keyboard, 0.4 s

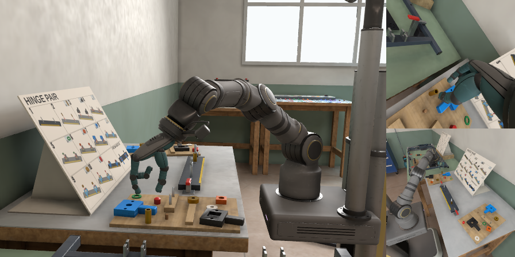R -88 242 697, 1 100 0, -97 0 -24, 17, tips 13 19 104, 13 60 106, 5 37 62. Base. Camera 327, 0 17 99, 100 -2 0

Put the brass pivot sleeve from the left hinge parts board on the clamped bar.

> z44 thumb -1 -27 0 index 6 27 -1 middle -1 31 42
